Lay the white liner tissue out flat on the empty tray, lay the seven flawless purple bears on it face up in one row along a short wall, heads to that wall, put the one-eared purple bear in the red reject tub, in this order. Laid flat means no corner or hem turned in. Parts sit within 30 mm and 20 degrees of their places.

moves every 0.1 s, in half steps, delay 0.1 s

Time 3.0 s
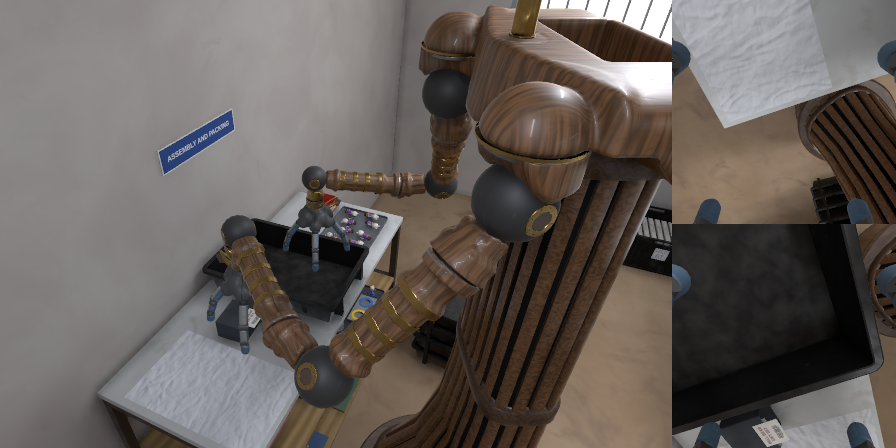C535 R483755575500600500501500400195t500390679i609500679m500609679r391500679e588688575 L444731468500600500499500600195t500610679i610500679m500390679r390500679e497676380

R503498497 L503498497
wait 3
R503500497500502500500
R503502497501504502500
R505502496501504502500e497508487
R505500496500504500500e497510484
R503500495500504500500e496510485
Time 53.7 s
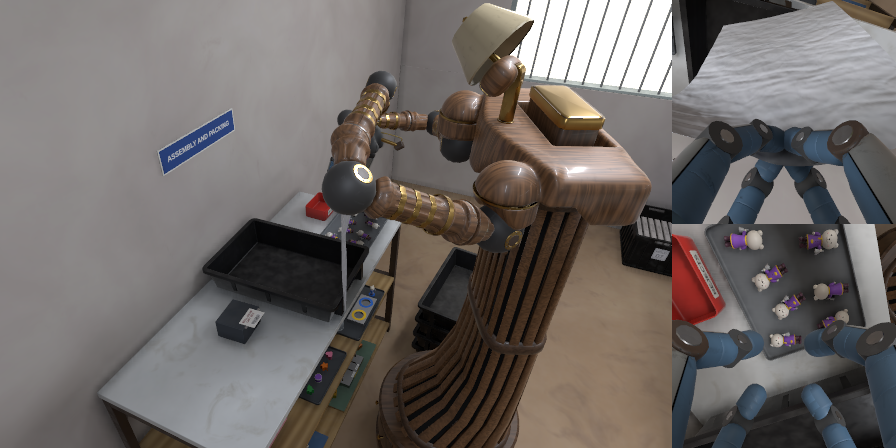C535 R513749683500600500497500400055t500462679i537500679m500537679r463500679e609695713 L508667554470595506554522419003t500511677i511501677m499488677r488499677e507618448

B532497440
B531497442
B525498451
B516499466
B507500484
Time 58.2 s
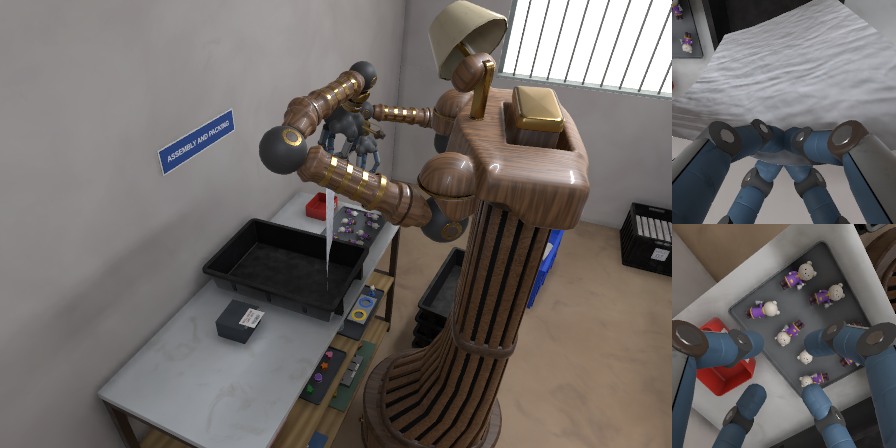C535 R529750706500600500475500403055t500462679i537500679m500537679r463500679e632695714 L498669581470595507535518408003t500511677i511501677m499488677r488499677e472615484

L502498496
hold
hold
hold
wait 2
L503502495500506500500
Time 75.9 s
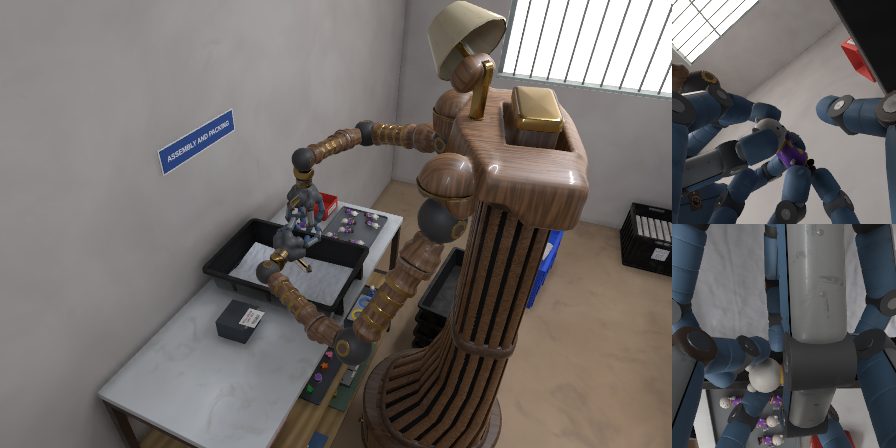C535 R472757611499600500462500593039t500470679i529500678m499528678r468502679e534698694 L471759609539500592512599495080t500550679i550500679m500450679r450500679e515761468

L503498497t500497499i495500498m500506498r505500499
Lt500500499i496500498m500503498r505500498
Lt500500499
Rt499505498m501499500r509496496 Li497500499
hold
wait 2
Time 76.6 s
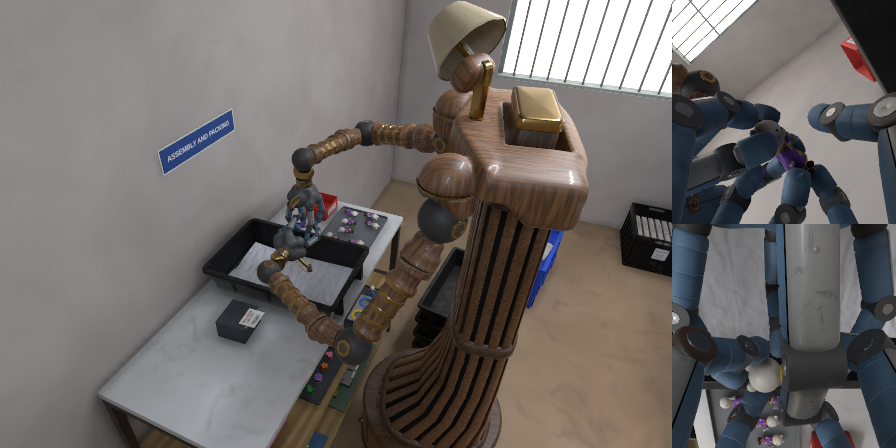C535 R472757611499600500462500593039t500470679i529500678m499528678r468501679e534698694 L471759610539500592512599495062t500542678i543500678m500460677r455500679e515762468

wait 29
Ri497501499m502499499
hold
hold
hold
hold
hold
hold
hold
hold
hold
hold
hold
hold
hold
hold
hold
hold
hold
hold
hold
hold
hold
hold
hold
hold
hold
hold
Rt500504498i498501499m501499500r506497497
Rt500501500i499500500r502499499
Rt500499500i501500500m500501500r499500500
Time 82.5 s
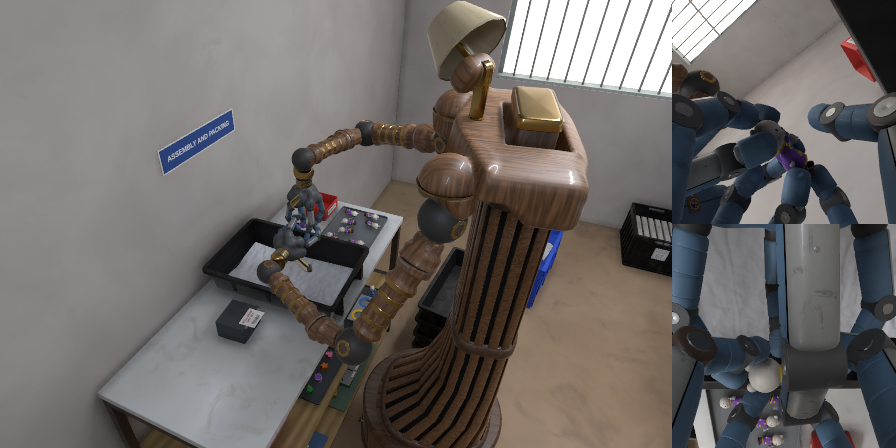C535 R472757611499600500462500593039t500470679i529499678m499529678r468501679e534698694 L471759610539500592512599495062t500542678i543500678m500460677r455500679e515762468

Rt500499500i502500500m500502500r499500500
Rt500498500i502501500m500503500r498500500
Rt500498500i503501500m501503500r498500500
Rt500495500i505500500m501505500r496499500
Ri505500500m501505501
Rr499499500
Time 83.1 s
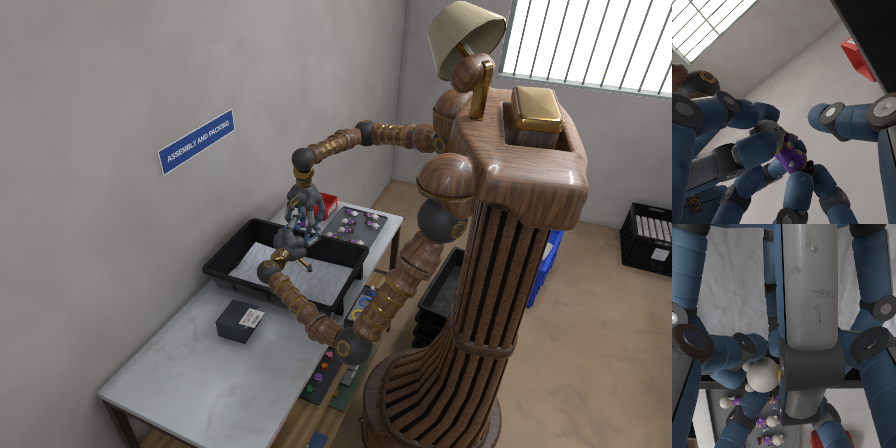C535 R471757611499600500462500593046t500466679i532500678m500532678r464502679e534698694 L471759610539500592512599495062t500542678i543500678m500460677r455500679e515762468

Rm500503501
R502494499t500498499i503500500m500504500r499499499
R502472499t500493499i508500500m500508500r493499499
R503446497t500494500e487448506
R503424497e482416509
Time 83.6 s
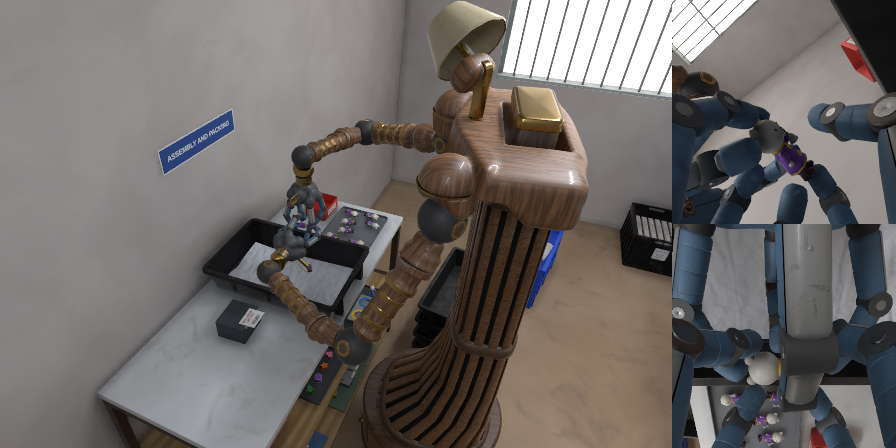C535 R472753611499600500462500593061t500459678i540500679m500540679r460500678e533697694 L471759610539500592512599495062t500542678i543500678m500460677r456500679e515762468

R503412497e484424505
R503422497m500501500e489454499
R503440497e492456499 L502498499497500497500
R502468499e493460501 L502500499486500467500e482488491
R502488499 L502498499473500432500
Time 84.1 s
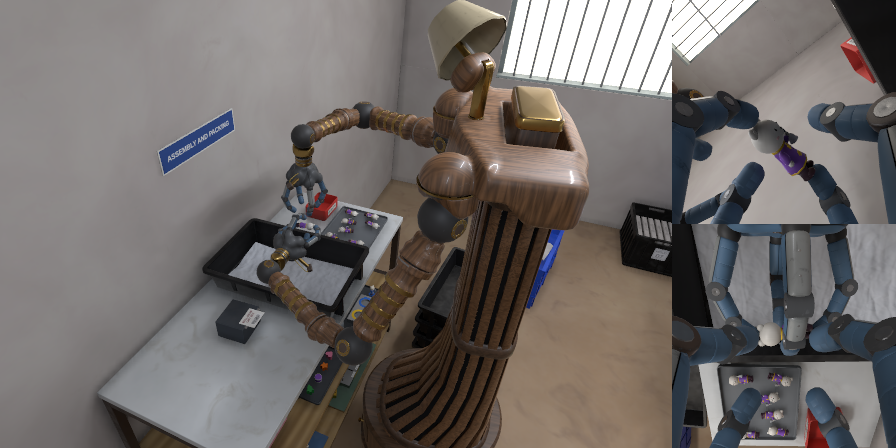C535 R472734611499600500462499593067t500457679i544500679m500543679r456500678e531679696 L471759610539500592516598493062t500542678i543500678m500460677r456500679e515761468

L500498497464500414500e471476480
L502498499463500409500e467470478
L502498499463500409500
L504498499463500409500e465468482
L504498499463500409500
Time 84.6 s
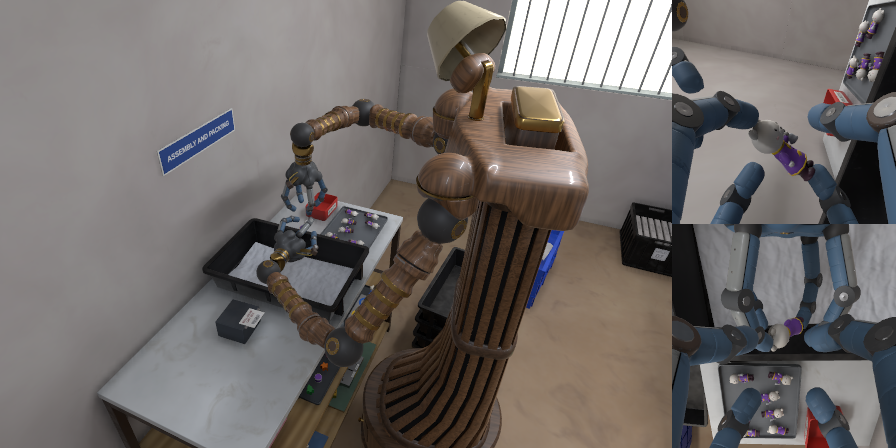C535 R472733611499600500462500593067t500457679i544500679m500543679r456500678e530677696 L471758610538500592581549466062t500542678i543500678m500460677r456500679e508755462

L502498499463500409500e461462483
L502498499463500409500t500498499i496500499m500503499r504500499
L500498497463500409500e459456487
L503498497463500409500t500498500
L502498499463500409500r502500500e460454491
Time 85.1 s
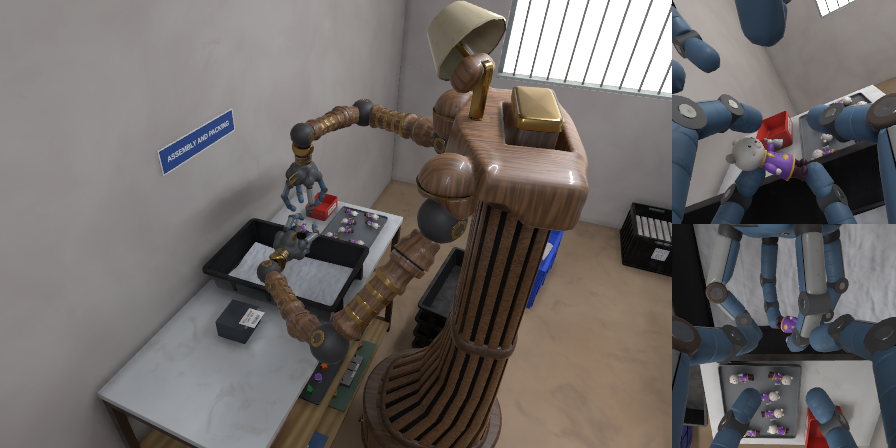C535 R472733611499600500462500593067t500457679i544500679m500543679r456500678e530677696 L471758610538500592584458465058t500540677i538500677m500462677r461500677e498745456

L502498499463500409500t500499500i499500500m500501500
R503500500 L502498499461500411500t500498500i498500500m500502500r502500500
R503514500e500494500 L504500499463502409500e459450500
R503532497e499500498 L502498499464500411500t500502501i503500502m500496502r497500501
R502554499e502520499 L500498500475500440500t500502501i502500501m500497501r499500501
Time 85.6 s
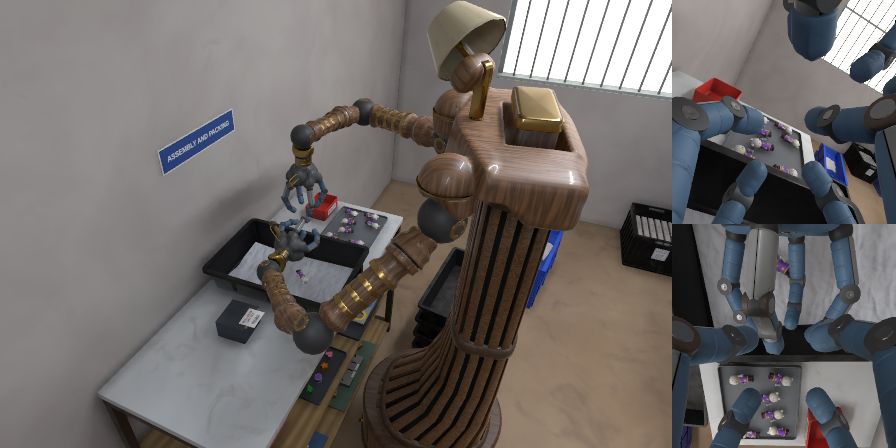C535 R472736611499600500462500593067t500457679i544500679m500543679r456500678e531676696 L471759610539500592518402492054t500538678i537500677m500464677r463500677e487731454

R502572499e503538497 L503498500t500498500i498500500m500502500r503500500
R503572500 L504500499499500498500t500501501i501500501m500498501r498500501
R503560500 Lt500498499i497500499m500503499r503500499
R504544499 Lt500501501i502500501m500498501r498500501
R503530500
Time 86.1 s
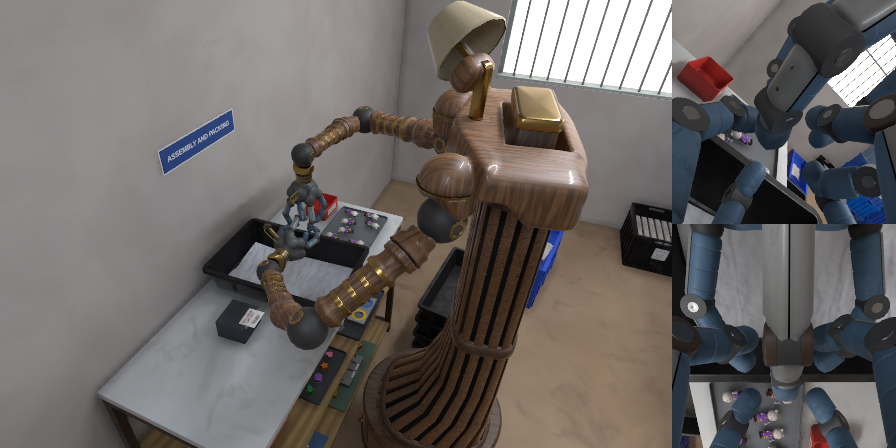C535 R472753611500600500462500592067t500457679i544500679m500543679r456500678e532684696 L471759610539500592500400500057t500538678i537500678m500462678r462500678e484727453

R502516499 Lm500499501
R502504499
hold
Rt500502500i499500500m500499500
Rt500508500i493500500m500493500r506500500 L502498499
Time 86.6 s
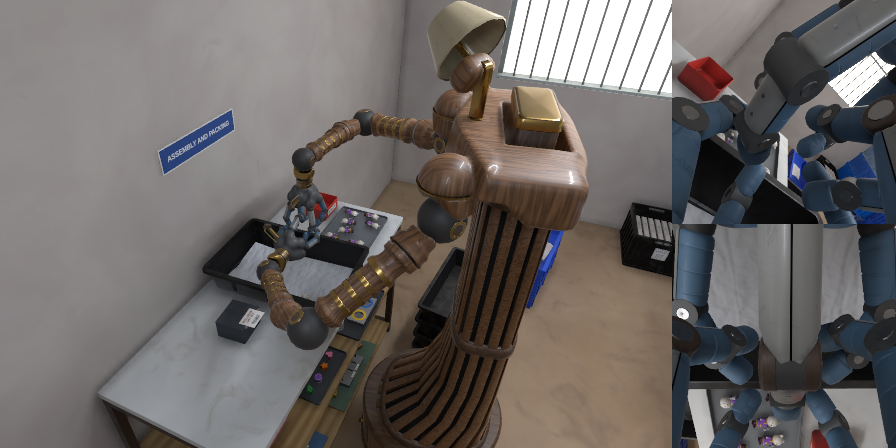C535 R472757611499600500462500592067t500457679i544500679m500543679r456500678e532687696 L471759610539500592500400500058t500539679i539500679m500461679r461500679e484727453

Rt500512500i489500500m500488500r511500500
Rt500512500i488500500m500488500
Rt500512500i488500500m500488500r511500500
Rt500512500i488500500m500488500r511500500
Rt500505500i488500500m500488500r511500500
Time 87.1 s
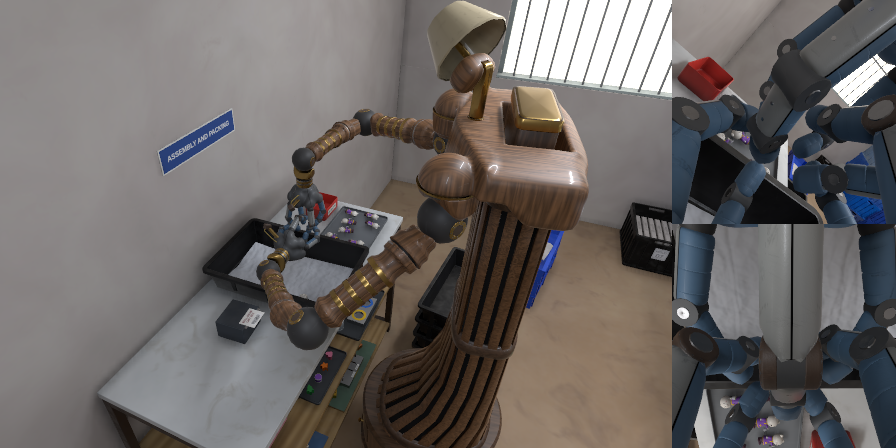C535 R472757611499600500462500592038t500473679i530500679m500530679r468500679e532687696 L471758610539500592500400500058t500539679i539500679m500461679r461500679e484727453

Rt500506500i494500500m500494500r511500500
Ri495500500m500495500r505500500
Rt500501499i498500499m500498499r501500499
Rt500501500i498500500r502500500
hold
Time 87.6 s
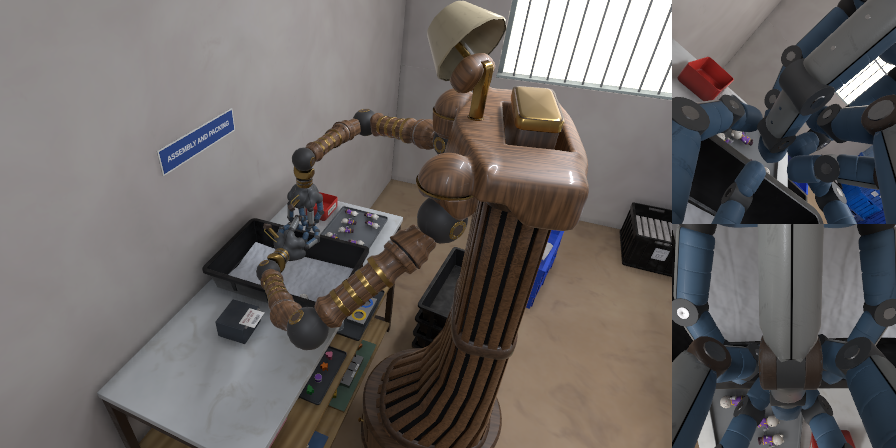C535 R472757611499600500462500592021t500479679i521500679m500520679r478500678e532687696 L471758610539500592500400500058t500539679i539500679m500461679r461500679e484727453

Rt500501500
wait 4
R503498500
hold
R503500500
R503500500
hold
Rt500498501i502500500m500502501r498500500 Lt500501500i502500500m500498500r498500500
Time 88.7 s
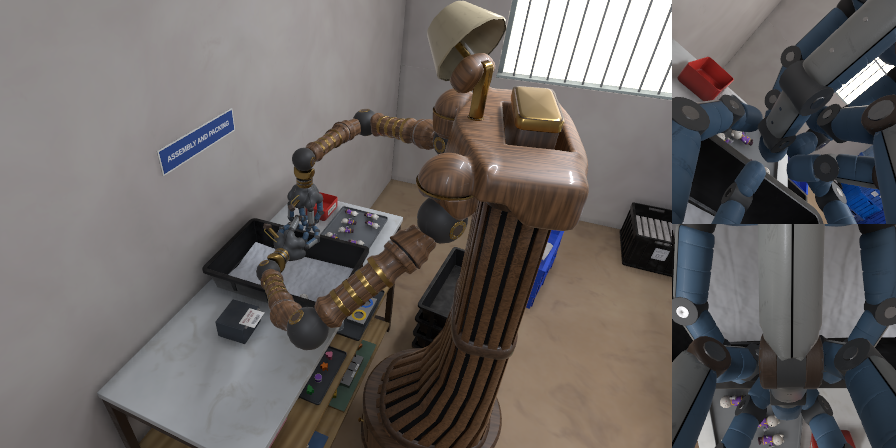C535 R472757611499600500462500592020t500480679i520500679m500520678r480500679e533687696 L471758610539500592500400500058t500539679i539500679m500461679r461500679e484727453

R502486499t500492501i507500500m500508501r493500500 L496498485t500507500i507500500m500493500r493500500e509510495
R502474499t500487500i513500500m500513500r487500500 L491498469t500512500i512500500m500488500r488500500e520518486
R503468497t500484500i516500500m500516500r484500500 L485498456t500510500i510500500e525522480
R503466497e493478498 L481496448e528522477
R502468499t500494500 L476494435e537528473
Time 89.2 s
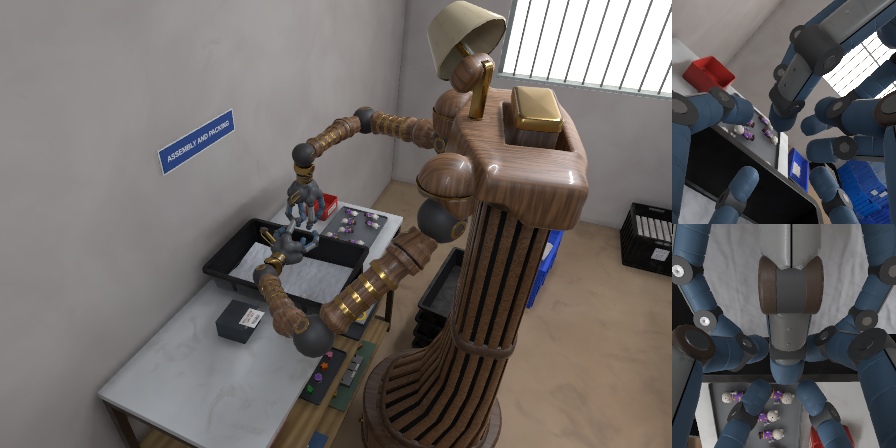C535 R472752611499600500462500592047t500466679i533500679m500533679r467500679e532685696 L468758602539500592500400500080t500550679i549500679m500451679r451500679e488730450

R502472499 L467492418e547534470
R503496487499496498500 L461492403e554540472
R502522470494492499500 L460492399e555542479
R499548452490488500500 L458492397e550540488
R499564439488482502500 L458492397e533520486
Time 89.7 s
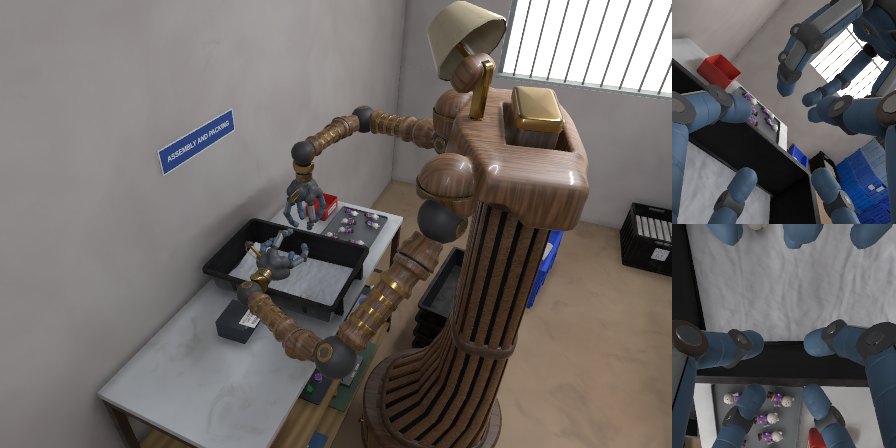C535 R472751607500600497458502591056t500462679i538500679m500537679r463500679e531683695 L458757578538500592500400500082t500551679i551500679m500449679r449500679e502739440

R500572433488480502500 L460492399e512494480
R500574430487480503500 L458492397e500480474
R500572430487482503500 L458490397e493474475
R500572430488482504500 L460490399e491474479
R502572432487480506500 L461490401e497490493
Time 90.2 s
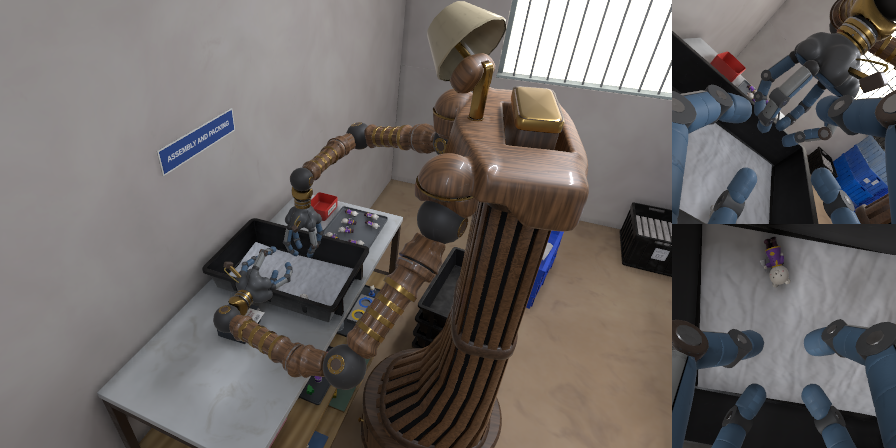C535 R471771588500599486443511581056t500462679i538500679m500537679r463500679e526698687 L446755550538500592500400500082t500551679i551500679m500449679r449500679e508739433

R502572432487480506500 L462490405e494494499
R501572438487482506500 L468490423
R499572444487484506500 L478492444
R501564463491490505500e501540473 L489494470
R501548479e498524481
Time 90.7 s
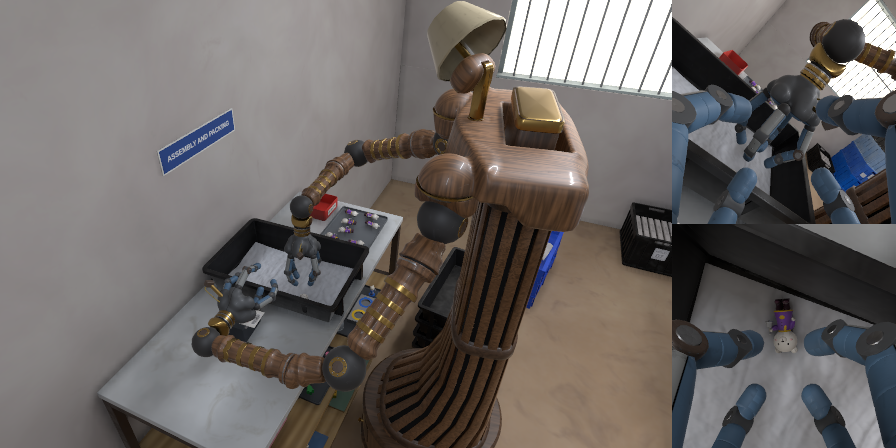C535 R471791570500597476429517569056t500462679i538500679m500537679r463500679e524713677 L437754529539500592500400500082t500551679i551500679m500449679r449500679e508736430

R502526493
hold
hold
R503498500 L503498500
hold
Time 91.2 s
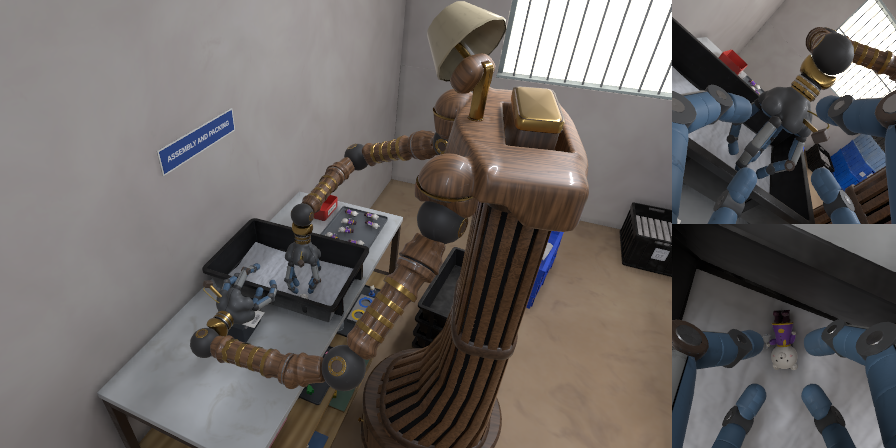C535 R470796568499597475429517568056t500462679i538500679m500537679r463500679e524716675 L437753529539500592500400500082t500551679i551500679m500449679r449500679e507735430

hold
R503498503
L504498505
R503498503
hold
hold
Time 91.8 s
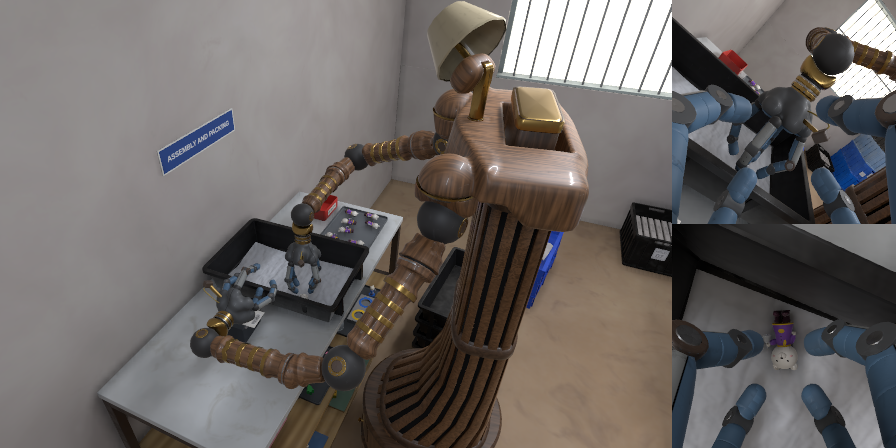C535 R470796568499597475429517568056t500462679i538500679m500537679r463500679e524716675 L437753529539500592500400500082t500551679i551500679m500449679r449500679e507735430

R502522496498496501500
R502544493498494501500
R502546490
R501536492
R502528493e497510487
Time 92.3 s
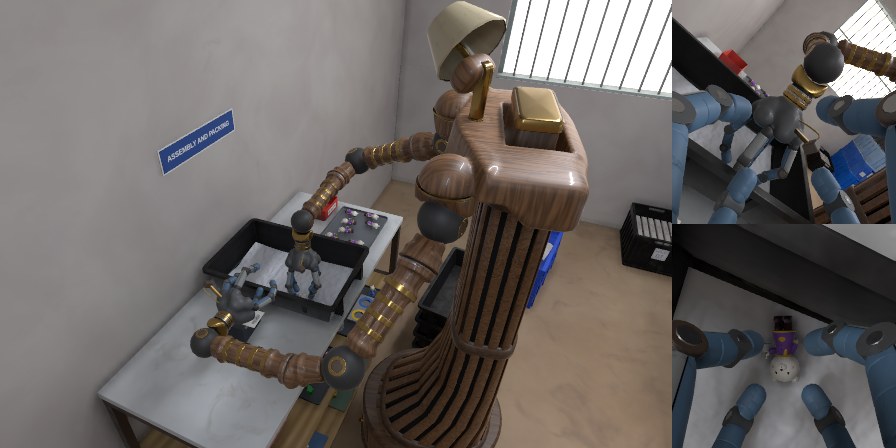C535 R470804567500597474427517566056t500462679i538500679m500537679r463500679e525720673 L437754529539500592500400500082t500551679i551500679m500449679r449500679e507735430

R503520495
R503510497
hold
hold
Rt500503500i497500500m500497500r503500500
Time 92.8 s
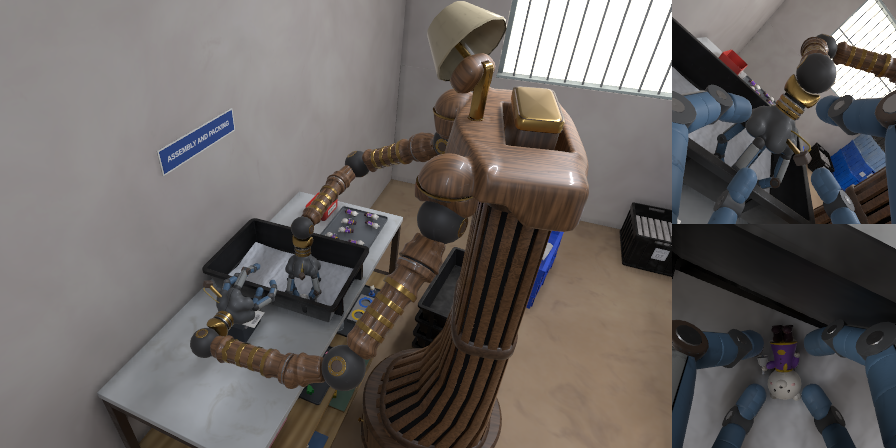C535 R470808565499597474427517566056t500462679i538500679m500537679r463500679e525722671 L437753529539500592500400500082t500551679i551500679m500449679r449500679e507735430

Rt500509500i491500500m500491500r508500500
Rt500513500i487500500m500488500r512500500
Rt500513500i487500500m500487500r512500500
Rt500506499i494500499m500497499r504500499
Rt500501497i497500497m499495496r505500496
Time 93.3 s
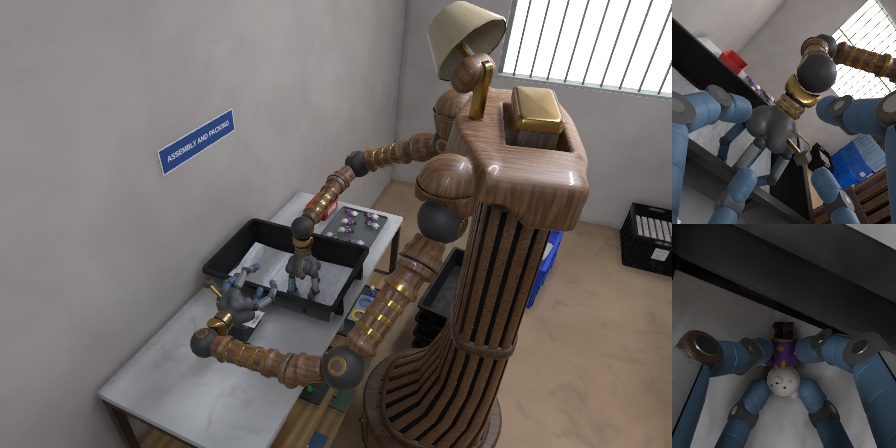C535 R470808565499597474427517566034t500475680i527499680m501529680r469499681e525722671 L437753529539500592500400500082t500551679i551500679m500449679r449500679e507735430

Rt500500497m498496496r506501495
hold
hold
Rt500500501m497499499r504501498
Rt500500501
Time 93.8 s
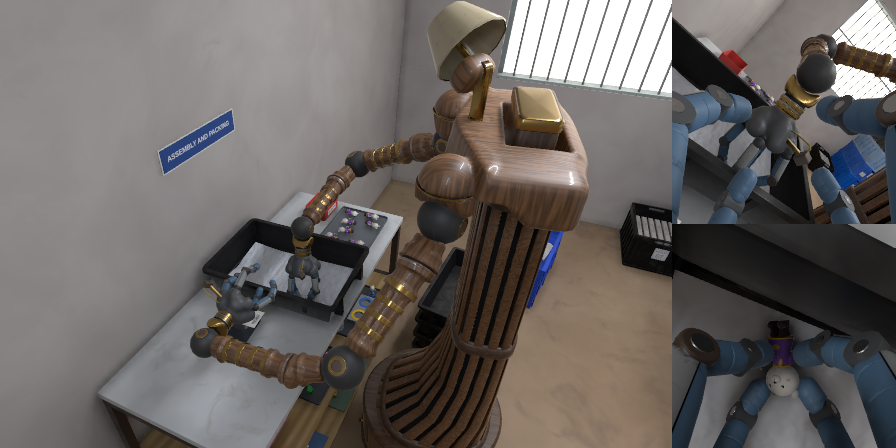C535 R470808565499597474427517566033t500474677i525500677m502527678r470499679e525722671 L437753529539500592500400500082t500551679i551500679m500449679r449500679e507735430

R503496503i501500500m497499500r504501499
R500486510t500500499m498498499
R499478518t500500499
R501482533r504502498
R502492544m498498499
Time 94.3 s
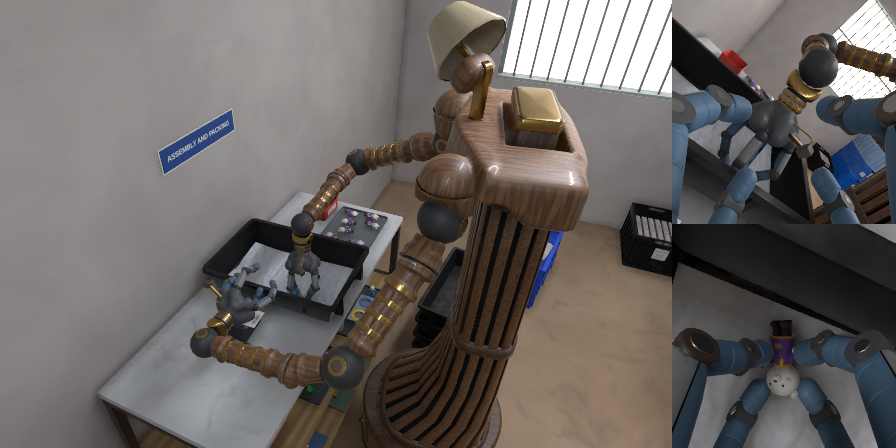C535 R470805568499597474427517566034t500474677i525500677m501527677r471499678e525721673 L437753529539500592500400500082t500551679i551500679m500449679r449500679e507735430

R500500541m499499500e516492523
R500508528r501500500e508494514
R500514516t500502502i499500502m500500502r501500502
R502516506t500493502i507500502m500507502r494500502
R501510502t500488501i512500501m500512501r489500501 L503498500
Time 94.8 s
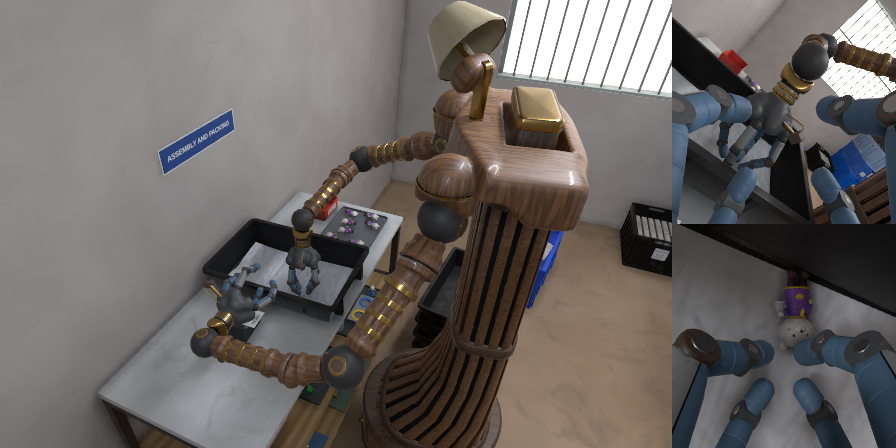C535 R470807576499597474427517566032t500475678i526500678m500526678r474500678e529720678 L437754529539500592500400500082t500551679i551500679m500449679r449500679e507735430

hold
Rm500507500
hold
hold
R504496502
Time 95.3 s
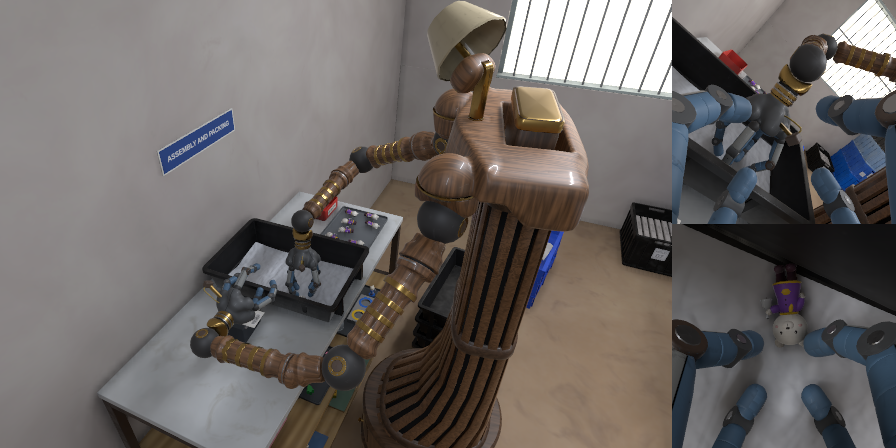C535 R470808576499597474427517566055t500462679i537500678m500537678r463500678e529720678 L437754529539500592500400500082t500551679i551500679m500449679r449500679e507735430

R504486502
R501478502504498499500
R502478499513498500500
R502484493521498501500
R504488489526498500500
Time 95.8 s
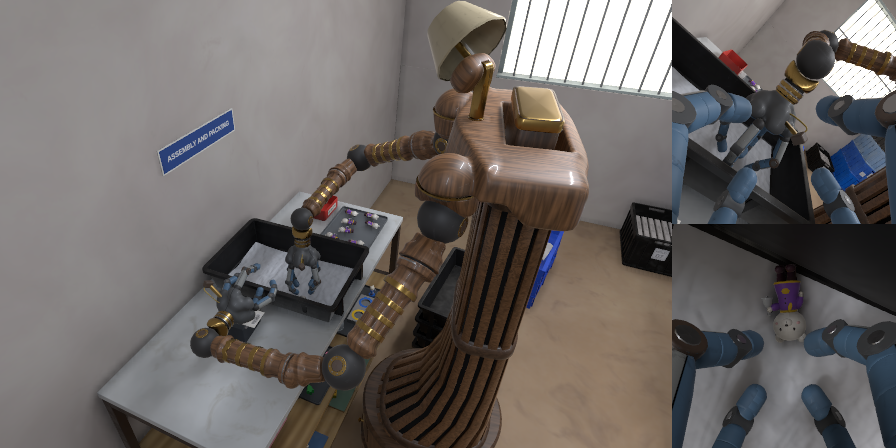C535 R470805576500598480426513566056t500462679i537500678m500538678r463500679e527718677 L437754529539500592500400500082t500551679i551500679m500449679r449500679e507735430

R504488489527498499500e441466450
R502490493523498500500
R502492496516498500500
hold
R503498500
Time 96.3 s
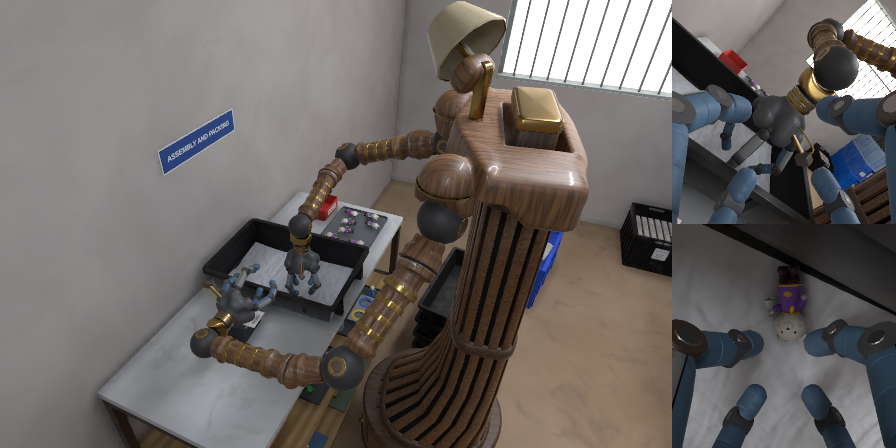C535 R470803574500600500425500566056t500462679i537500678m500538678r463500679e515711667 L437754529539500592500400500082t500551679i551500679m500449679r449500679e507735430

hold
hold
R503494500t500502500i498500500m500498500r502500500
R503490500t500508500i493500500m500493500r508500500
R503488500t500512500i489500500m500489500r511500500
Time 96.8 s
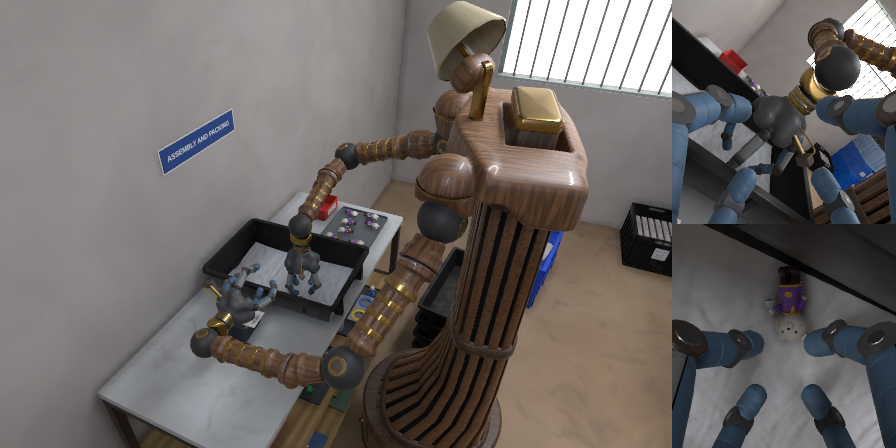C535 R470802574500600500425500566054t500463679i537500678m500537678r463500679e514711666 L437754529539500592500400500082t500551679i551500679m500449679r449500679e507735430

R502488499t500512500i489500500m500489500r511500500
R502492496498498501500t500512500i488500500m500488500r512500500
R501494492t500510500i488500500m500488500r511500500
R503498487498498504500t500505500i495500500m500495500r505500500
R502502483497496505500t500503500i494500500m500494500r505500500
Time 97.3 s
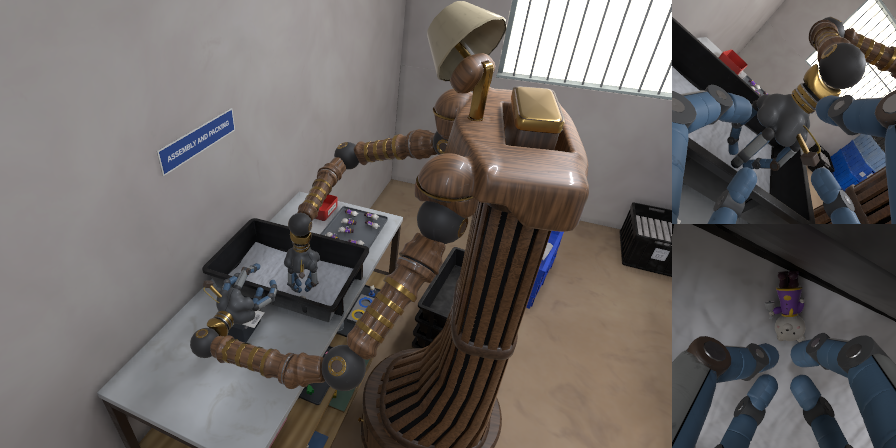C535 R470800572500600499425500566020t500481679i521500679m500521679r479500679e514710666 L437754529539500592500400500082t500551679i551500679m500449679r449500679e507735430

R502504480497496505500t500503499i496500498m500496498r505500498
R502502480497496505500t500501500i498500500m500498500r503500500e493500488
R502504483498496504500t500502499i497500498m500496498r504500498
R501506489498498504500t500499501i500500501m500500501r500500501
R501508494
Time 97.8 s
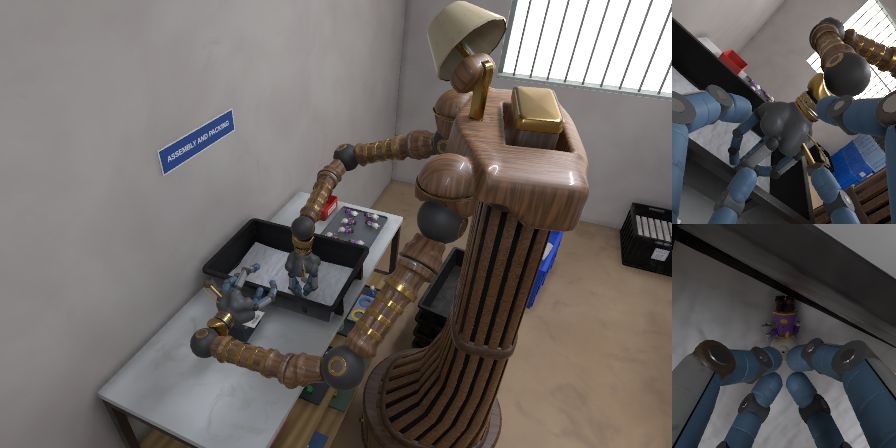C535 R469801567495600497422498563013t500484678i516500678m500516678r484500678e513711664 L437754529539500592500400500082t500551679i551500679m500449679r449500679e507735430

R502508499
R503508500
R503506500
R503508500
R501510502
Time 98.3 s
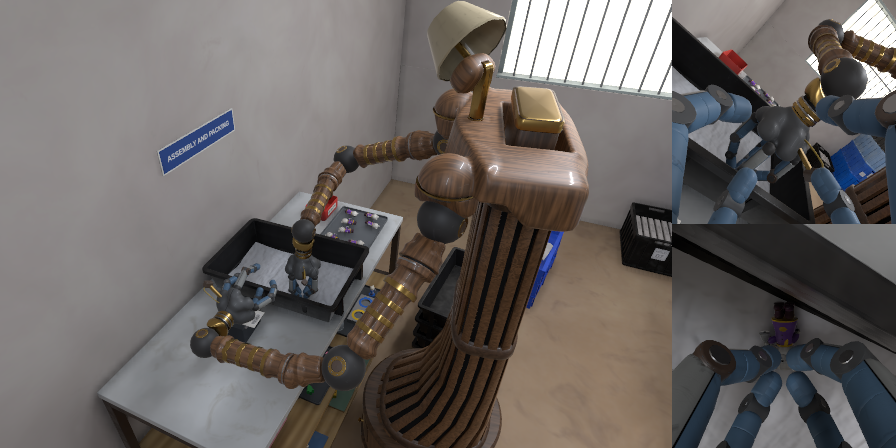C535 R469804566495600496422498563015t500483679i517500679m500517679r484500679e513712663 L437754529539500592500400500082t500551679i551500679m500449679r449500679e507735430

R501510502
R501510502
hold
R503500500500498500500
R503500500500492500500
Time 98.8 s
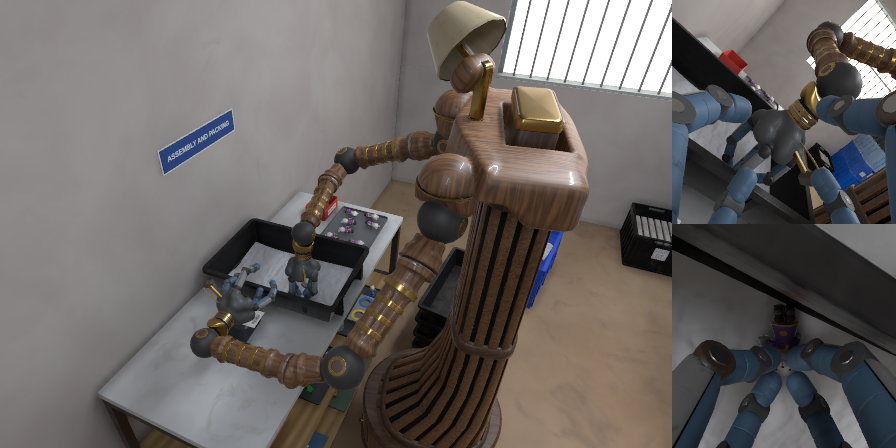C535 R469806566495600496422498563015t500483679i517500679m500517679r484500679e514714663 L437754529539500592500400500082t500551679i551500679m500449679r449500679e507735430

R501500502500484500500
R503500503500480500500r500500499
R503500503500478500500i500501499e493486501
R501500502500476500500t500501499m501499499r499500499
R503500500500474500500
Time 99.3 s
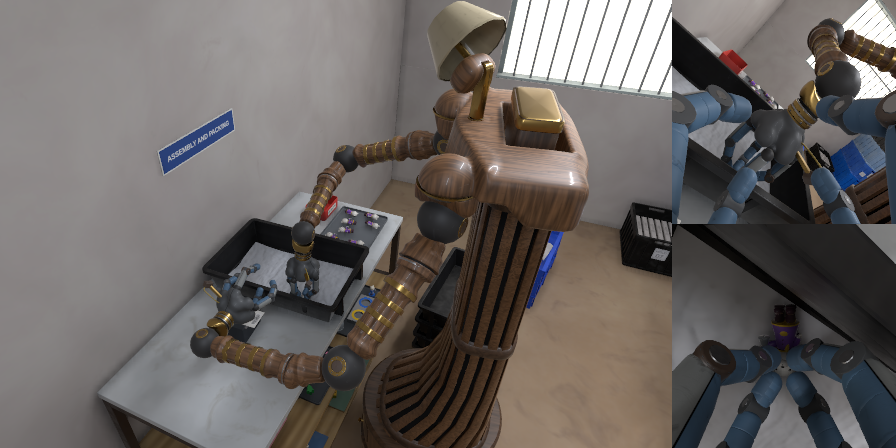C535 R469806567495600495413498549015t500483679i517500679m500517679r484500678e513712663 L437754529539500592500400500082t500551679i551500679m500449679r449500679e507735430

R503500500500470500500i499500500
R501498502498466501500r500500501e492482499
R501498502500464500500
R501500502500464500500
R501500502499464498500i499500500m500499500
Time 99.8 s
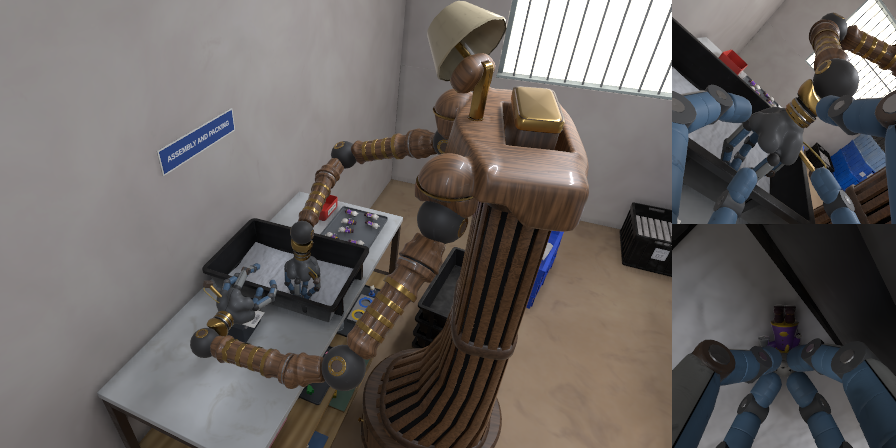C535 R469806566497600494402498520014t500483679i517500679m500517679r483500679e511707663 L437754529539500592500400500082t500551679i551500679m500449679r449500679e507735430

R501500502499464498500
R501500502500464500500e491484495
R501500502500466500500
R501500502500468500500
R501500502500472500500
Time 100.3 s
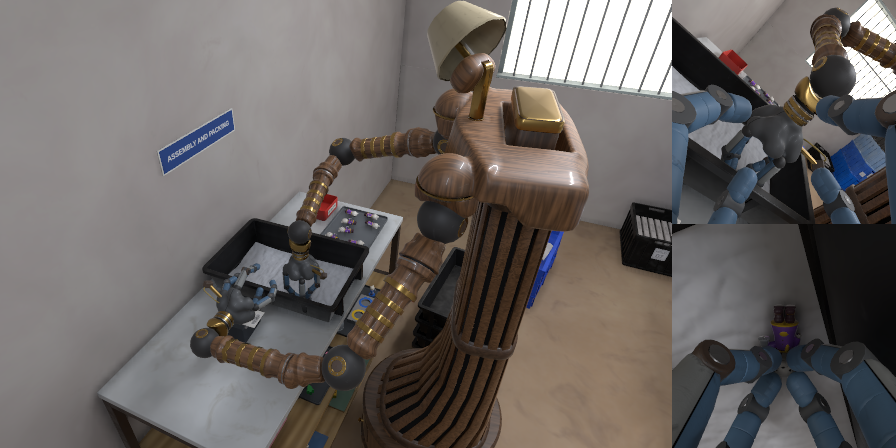C535 R469806566500600493401499486014t500483679i517500679m500517679r483500679e509704662 L437754529539500592500400500082t500551679i551500679m500449679r449500679e507735430

R501500502500476500500
R503500500500478500500e492490493
R504500502500480500500
R503500500500482500500t500500501
R501500502m499499500
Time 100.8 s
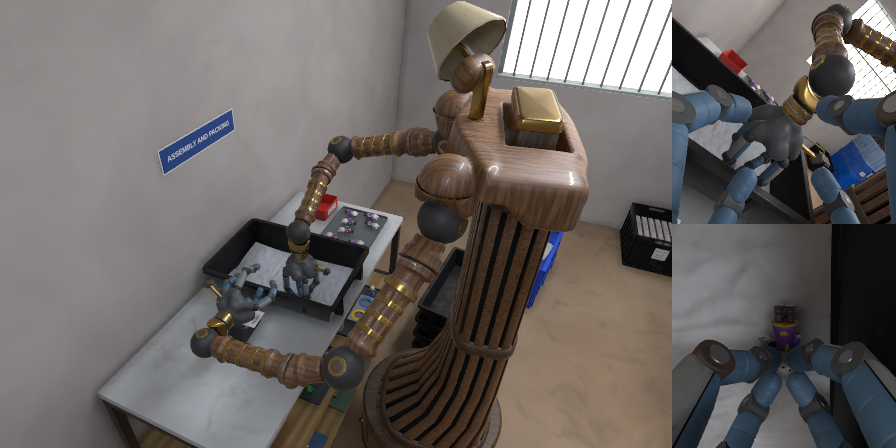C535 R469806566501600493406499465014t500483679i517500679m500517679r483500679e507701661 L437754529539500592500400500082t500551679i551500679m500449679r449500679e507735430

R501498502
R503494503500500500500r501500499
R504488502
R501484502t500500499
R503484500t500498499i502500500m501502500r498500500
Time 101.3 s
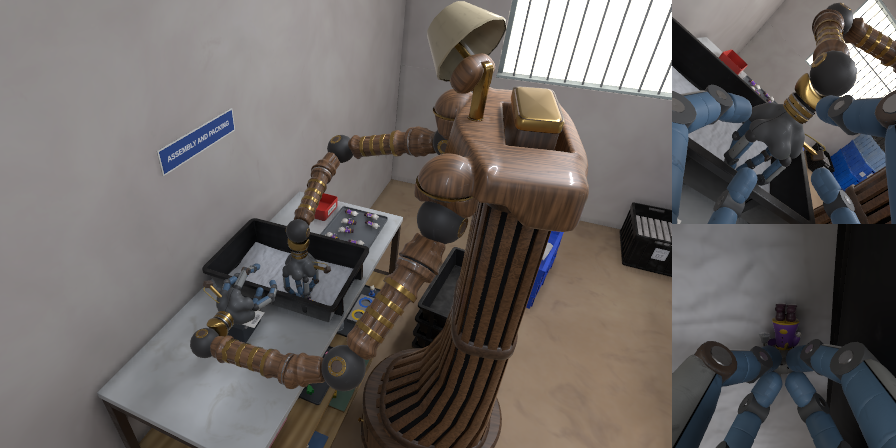C535 R469805567501600493408499462013t500483680i516500679m499516679r484500678e507700662 L437754529539500592500400500082t500551679i551500679m500449679r449500679e507735430

R508486501498500501500t500492500i508500500m501508500r492500501
R513488500498500504500t500487500i514500500m500514500r486500501
R514486499498500504500t500484500i517500500m500518500r482500500
R519482498498500504500t500486499i516500500m500516500r484500500e501488507
R519482498498500504500t500491500
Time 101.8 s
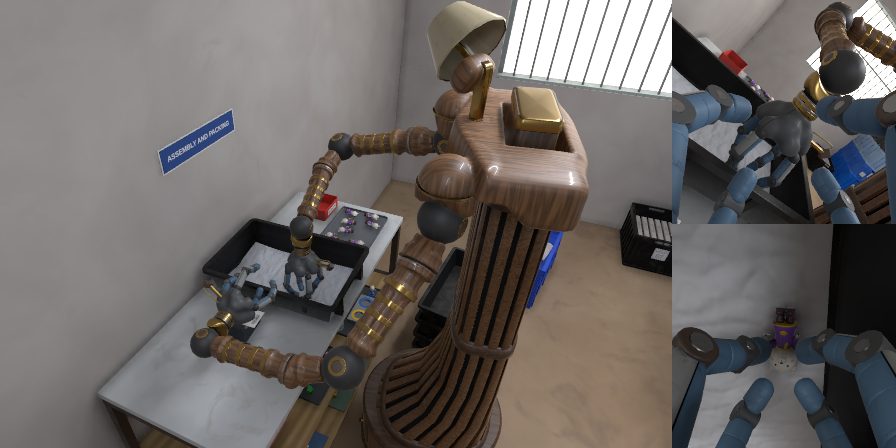C535 R471801566499600492408496462042t500469679i530500678m500530678r470500678e508699664 L437754529539500592500400500082t500551679i551500679m500449679r449500679e507735430

R517484499498500504500
R513486500
R510490500498500501500
hold
hold
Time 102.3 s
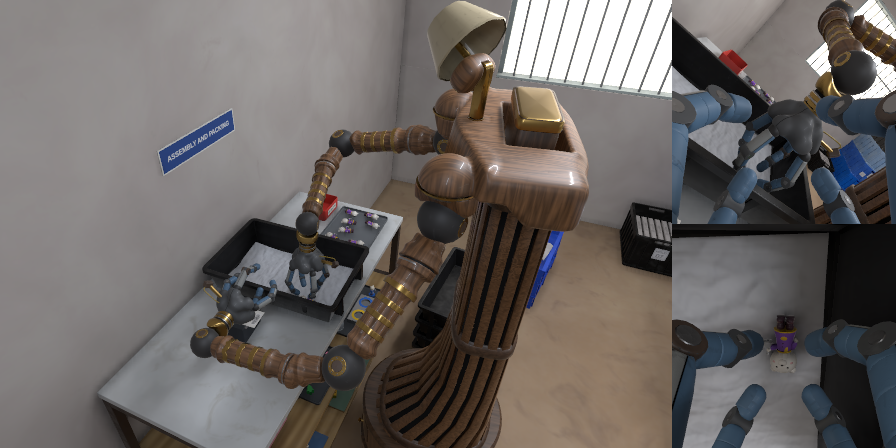C535 R474798565497600491408493462056t500462679i538500678m500538679r462500679e509697666 L437754529539500592500400500082t500551679i551500679m500449679r449500679e507735430

R501498502
hold
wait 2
R503514497501506502500
R502530496500510503500
R503540495498508501500
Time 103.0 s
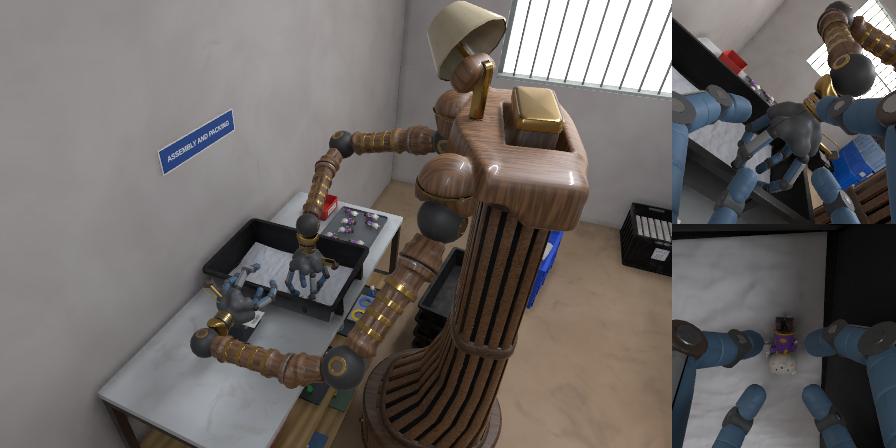C535 R474800565496600491407493465056t500462679i538500678m500538679r462500679e509698666 L437754529539500592500400500082t500551679i551500679m500449679r449500679e507735430

R502540496e499520486
R500532497e496512485
R500520500501500502500e500514490
R503510500e501512494
hold
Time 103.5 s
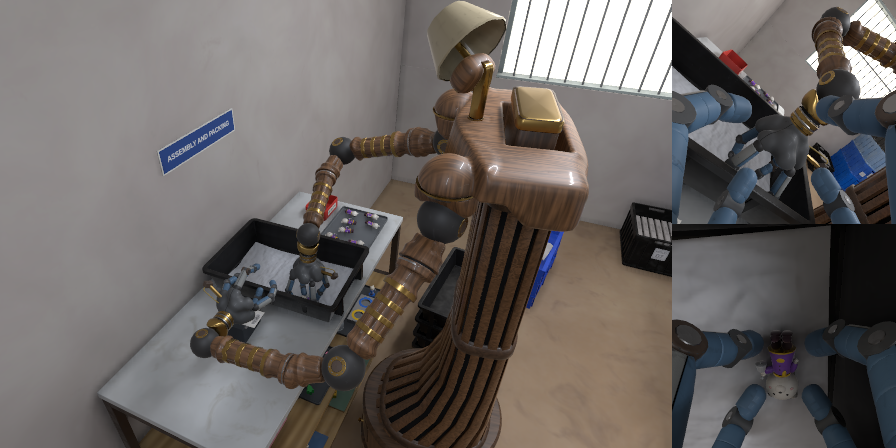C535 R474809564495600491406493467056t500462679i538500678m500538679r462500679e509703663 L437754529539500592500400500082t500551679i551500679m500449679r449500679e507735430

hold
Rt500503500i498500500m500498500r502500500
Rt500509500i492500500m500492500r508500500
Rt500512500i489500500m500489500r512500500
Rt500512500i489500500m500488500r512500500
Rt500508500i488500500m500501500r499500500
